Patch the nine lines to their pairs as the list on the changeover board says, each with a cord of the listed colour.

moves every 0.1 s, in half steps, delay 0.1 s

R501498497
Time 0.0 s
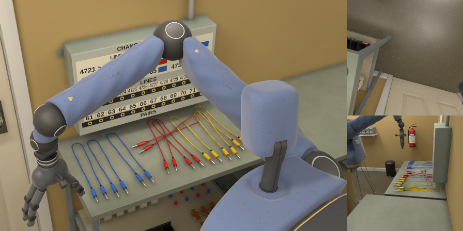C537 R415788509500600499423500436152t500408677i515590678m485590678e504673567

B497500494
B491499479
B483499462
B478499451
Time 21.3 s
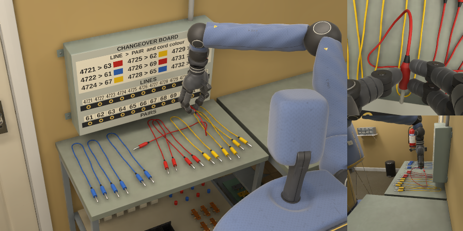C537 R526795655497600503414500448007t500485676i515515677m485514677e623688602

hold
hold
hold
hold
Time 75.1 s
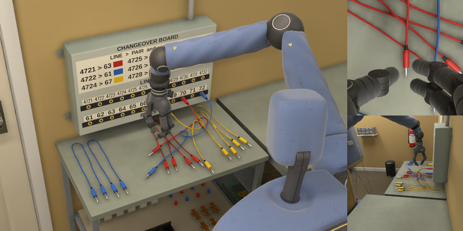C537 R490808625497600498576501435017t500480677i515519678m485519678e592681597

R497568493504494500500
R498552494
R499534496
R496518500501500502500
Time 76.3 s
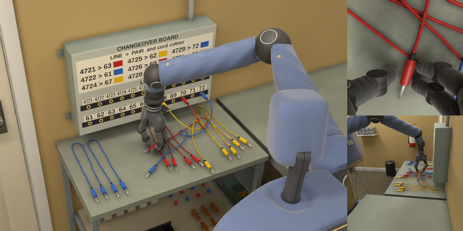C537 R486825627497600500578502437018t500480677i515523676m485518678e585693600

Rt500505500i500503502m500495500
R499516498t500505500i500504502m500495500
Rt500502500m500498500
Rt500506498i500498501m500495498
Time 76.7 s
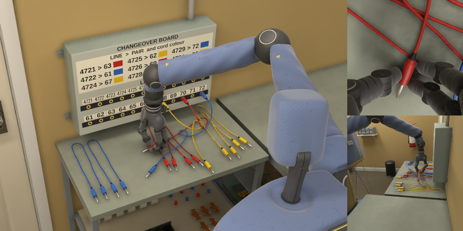C537 R485825627497600500578502437013t500484677i515526676m485514679e585693600

Rt500511495i500493499m500490496
Rt500516493i500489499m500487495
Ri500490499
hold
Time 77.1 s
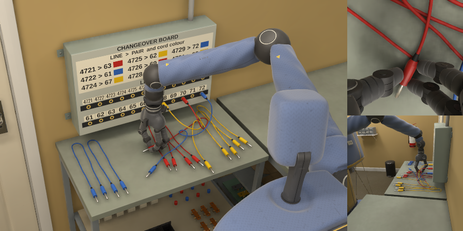C537 R485825627497600499578502437010t500487676i515525676m485514678e585693600

hold
Rt500513494
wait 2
Rt500511495i500491499m500490496
Rt500502498i500494501m500497498
Rt500493500i500497502m500506500
Rt500490501i500498503m500509501
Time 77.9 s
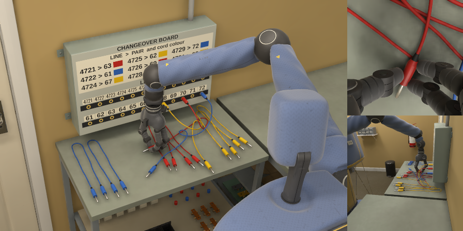C537 R486825627498600499578502437012t500485676i515524676m485515677e585693600

Rt500489501m500509501
Ri500498503m500508501
R499508498501504502500t500498500
R501496497501512504500i500497503m500504500
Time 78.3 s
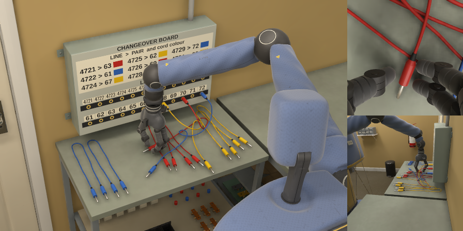C537 R486824627498600499577501436026t500475677i515523677m485524678e584693600

R503492497501528504500m500500499
R505496496501548504500m500498500e522518511
R507506495501548502500
R504514494501526502500
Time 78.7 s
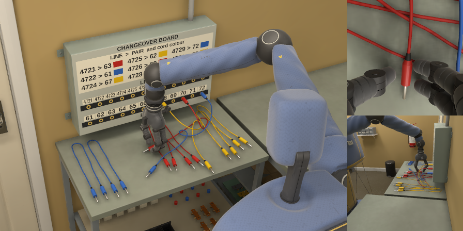C537 R487824627497600501556502417023t500476676i515518678m485523678e588695601

R500516494501508502500t500505500i500495500m500495500
R499514496m500495500
Rt500505500i500502501m500495500
Rt500505500m500495500
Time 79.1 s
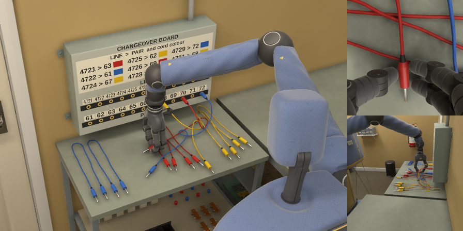C537 R487825627497600501553502415014t500480676i515515677m485519678e588696601

Rt500505500m500495500
Rt500500499i500503502m500499500
Rt500505498i500498501m500495499
Rt500511495i500493499m500490496
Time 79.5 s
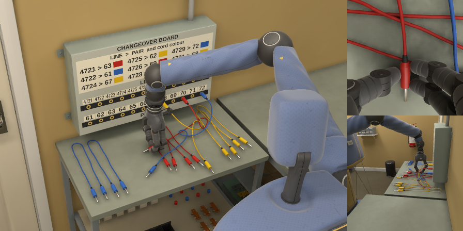C537 R487825627497600501553502415012t500482676i515516676m485517678e588696601

R499512496t500516494i500490498m500487495
hold
hold
hold
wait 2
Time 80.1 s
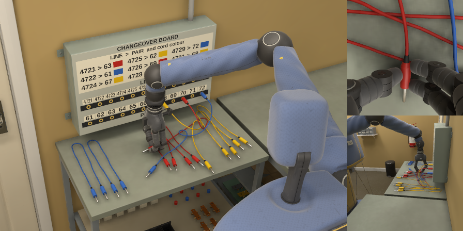C537 R487825627497600501553502415008t500485676i515515676m485516678e588696601

R499498498499500503500
R499480498499502503500
R504456499496508501500
R513428499496514501500e522468496
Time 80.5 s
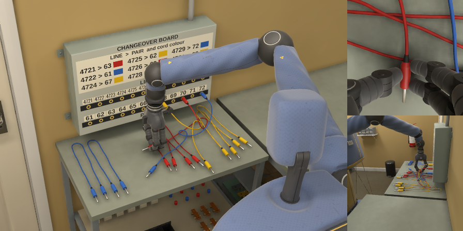C537 R487821627497600499550501414008t500485676i515515677m485516678e590695601

R525406503498526501500e536458494
R539398506498536501500e548460496
R550398512498544501500e555464498
R557402518500548500500e559466496
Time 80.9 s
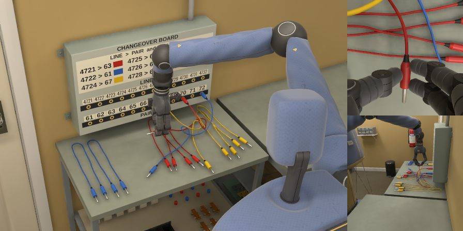C537 R495799629495600499526501404008t500485676i515515677m485516678e602684600

R565414528499554498500e556470495
R572426534499560498500e555458487
R580442544499562498500e558464488
R586454554499564498500e561488497
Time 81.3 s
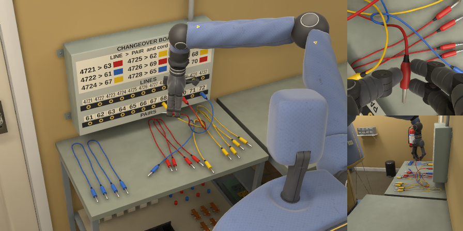C537 R511783637495600501482500402008t500485676i515515677m485516678e617675597

R588466558500564500500e553482492
R586470560500564500500e547478488
R585470561501564497500e543496496
R583474564501564497500e540512503
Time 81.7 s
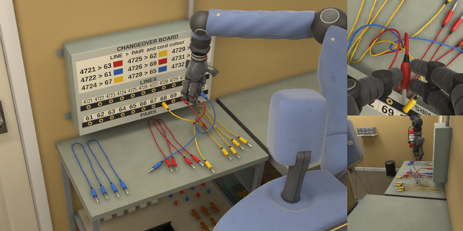C537 R531776651496600503437500422008t500485676i515515677m485515678e630672595

R576482571502562499500e530516505
R563490572502556499500e512508502
R534498558503538501500e491496499
R507500540504520500500e481498501
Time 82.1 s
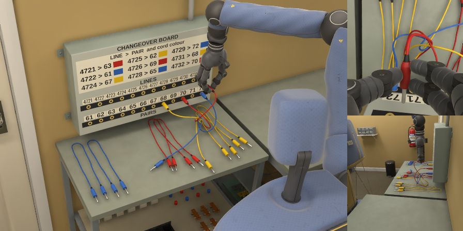C537 R545775667497600504411499454008t500485676i515516678m485515678e634673595

R498500518504508499500e484506504
Re493506503
R501496497502500499500
hold
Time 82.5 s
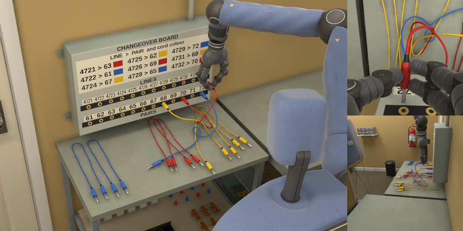C537 R545775669497600506410500457008t500485676i515516678m485515678e633672595

hold
R493500503502498499500
R489502511
R488502513500498500500
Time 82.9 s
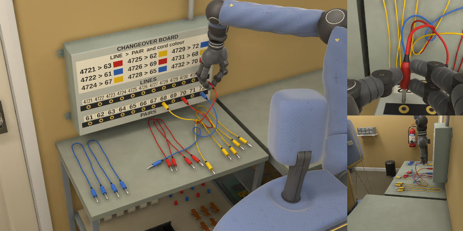C537 R544776671498600507410501457008t500485676i515516678m485515678e631673596

R490498513
R490496513500498500500
R490496513
R490498513
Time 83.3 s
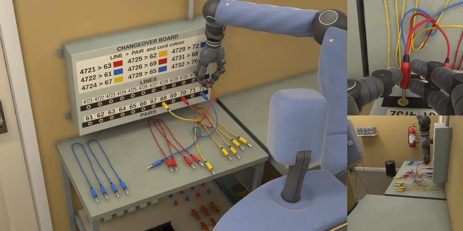C537 R542776675497600506410500455008t500485676i515516678m485515678e626674596

R492496512
R494496507
hold
hold
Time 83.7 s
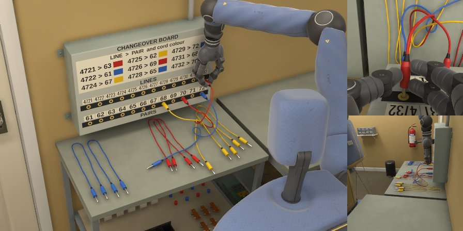C537 R541776676497600506410500455008t500485676i515516678m485515677e624674597

R497498499t500510496i500492497m500492497
R499498498t500503499i500497499m500497499
R499496498t500499500i500501500m500501500
Rt500498500i500502500m500502500
Rt500497500i500504500m500504500
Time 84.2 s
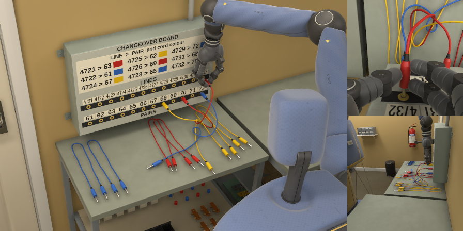C537 R541776676497600506411500455010t500483676i515516678m485516678e625674597

Rt500497500i500504500m500504500
Rt500497500
hold
R500496496t500498500m500501500
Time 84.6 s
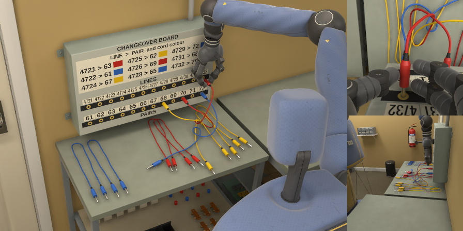C537 R541776676497600506411500455018t500480676i515520678m485520678e625674597

R500498496t500498500i500501500m500501500
R501502491505496502500
R503504486509492505500
R507504484509490507500t500499500m500501500
